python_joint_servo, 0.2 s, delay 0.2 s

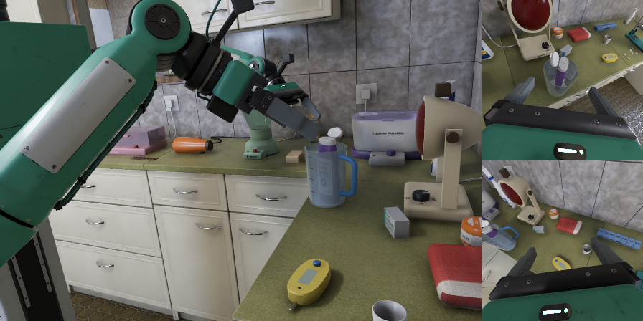R joints 57 21 -42 107 -139 80 22, 682 -27 300, 65 45 -61, 58 -82 1, 110. L joints 0 98 -13 114 -69 25 -23, 564 436 218, 65 -43 -62, -55 -84 1, 110. Torso joints 662. Camera 823 -497 395, -42 86 -28, 91 41 -10
right.servo_j([0.998, 0.367, -0.741, 1.868, -2.418, 1.402, 0.383])
right.gripper.move(0.110)
left.servo_j([-0.008, 1.702, -0.232, 1.996, -1.210, 0.429, -0.409])
left.gripper.move(0.110)
torso.move(0.662)

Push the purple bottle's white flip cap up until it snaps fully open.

right.servo_j([0.994, 0.367, -0.743, 1.868, -2.422, 1.398, 0.382])
left.servo_j([0.039, 1.725, -0.296, 2.001, -1.165, 0.409, -0.444])
torso.move(0.665)
